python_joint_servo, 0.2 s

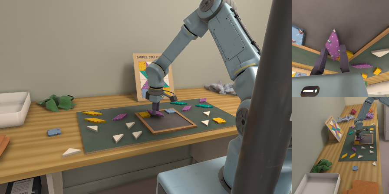R joints 16 46 30 106 -47 44 -21, 563 43 44, 0 1 -100, -71 71 0, 32. Torso joints 435. Base. Camera -214 424 405, 87 -37 -32, -38 -92 4
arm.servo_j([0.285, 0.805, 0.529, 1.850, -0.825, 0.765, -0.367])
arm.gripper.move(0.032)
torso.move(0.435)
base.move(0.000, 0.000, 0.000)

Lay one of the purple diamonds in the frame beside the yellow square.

arm.servo_j([0.284, 0.807, 0.527, 1.850, -0.826, 0.762, -0.365])
arm.gripper.move(0.029)
